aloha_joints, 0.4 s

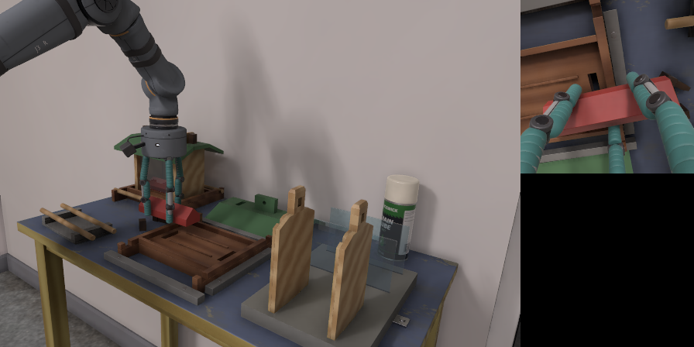R joints 27 -59 50 86 -14 52 -38, 563 158 52, 0 0 -100, -83 56 0, 67. Torso joints 845. Base. Camera 295 -697 385, 51 82 -26, 86 -51 5
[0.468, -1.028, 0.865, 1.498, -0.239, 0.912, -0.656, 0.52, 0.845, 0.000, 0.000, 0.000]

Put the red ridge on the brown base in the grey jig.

[0.554, -0.928, 0.881, 1.496, -0.245, 0.900, -0.814, 0.45, 0.845, 0.000, 0.000, 0.000]
